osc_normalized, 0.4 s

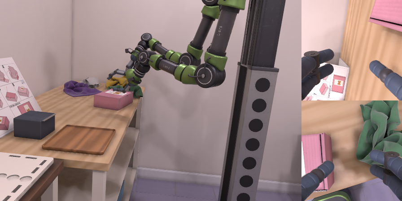R 546 -431 179, 39 -9 -92, -23 -97 -1, 49, tips 0 -34 146, 12 33 147, -12 33 147. L 573 -69 161, 90 -22 -38, -40 -8 -91, 49, tips 0 34 145, 12 -33 147, -12 -33 147. Base. Camera 312 1355 414, 4 -97 -22, -100 -6 8

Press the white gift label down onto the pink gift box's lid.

[-0.003, -0.001, 0.001, -0.006, -0.009, 0.001, 0.20, 0.000, 0.000, 0.000, 0.000, 0.000, 0.000, 0.000, 0.000, 0.000, 0.000, 0.000, 0.000, 0.000, 0.000, 0.000, 0.21, 0.000, 0.000, 0.000, 0.000, 0.000, 0.000, 0.000, 0.000, 0.000, 0.000, 0.000, 0.000]
